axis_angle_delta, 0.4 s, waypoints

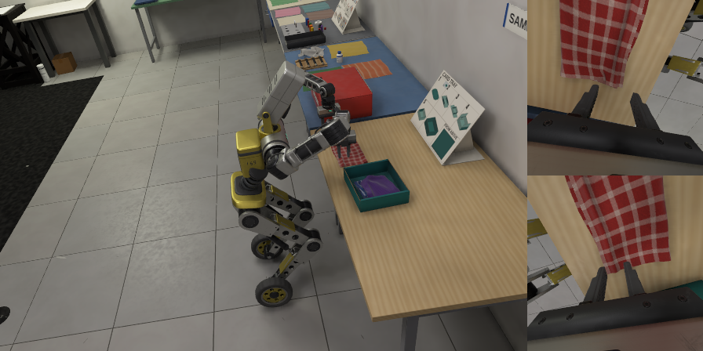R 367 -43 854, 0 3 -100, 100 -9 0, 30. L 355 201 869, 0 -3 -100, -100 -3 0, 56. Base. Camera 10 -1656 2006, -2 80 -59, 98 -9 -15

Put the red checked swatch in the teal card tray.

right position: 0.3 1.0 1.4; rotation: -0.08 0.03 -1.00 16.0; gripper: 3.4
left position: -1.7 2.5 5.8; rotation: 0.23 0.11 0.97 1.6; gripper: 7.6
base: 0.0 0.0 0.0
